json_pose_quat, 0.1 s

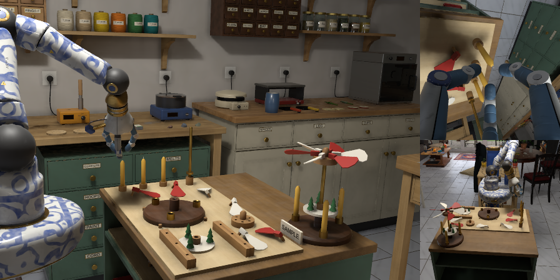R 388 241 153, 16 42 -89, 33 83 45, 30, tips 0 -23 147, 20 12 147, -20 12 147. Base. Camera 0 -1167 519, 43 87 -22, 90 -44 4
{"arm": {"position": [0.388, 0.241, 0.153], "rotation": [0.043, 0.181, 0.955, 0.230], "gripper": 0.030, "thumb": [0.000, -0.023, 0.147], "index": [0.020, 0.012, 0.147], "middle": [-0.020, 0.012, 0.147]}, "base": [0.000, 0.000, 0.000]}

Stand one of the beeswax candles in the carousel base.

{"arm": {"position": [0.393, 0.248, 0.132], "rotation": [0.043, 0.181, 0.955, 0.229], "gripper": 0.031, "thumb": [0.000, -0.024, 0.147], "index": [0.019, 0.012, 0.147], "middle": [-0.019, 0.012, 0.147]}}
